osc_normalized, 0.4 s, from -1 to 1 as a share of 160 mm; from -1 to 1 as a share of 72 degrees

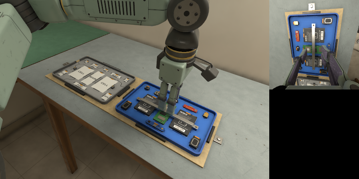R 590 -231 72, 11 -7 -99, -94 33 -13, 44. Camera 219 -205 381, 77 16 -62, 26 -96 7

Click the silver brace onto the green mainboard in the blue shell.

[-0.148, 0.175, 0.338, -0.148, -0.252, 0.000, 0.26]
